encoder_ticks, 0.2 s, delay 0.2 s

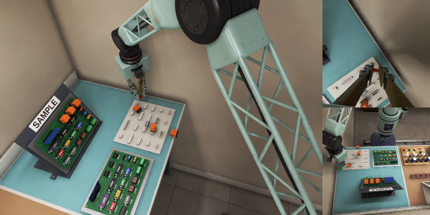R joints 35 44 87 -8 47 12, 737 -536 83, -2 -11 -99, -66 -74 9, 19. Torso joints 28. Camera 388 162 907, 20 -60 -77, -95 -31 -1
2447,2549,3034,1961,2582,2181,19,28

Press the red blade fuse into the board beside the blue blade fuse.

2450,2553,3022,2029,2619,1744,16,28
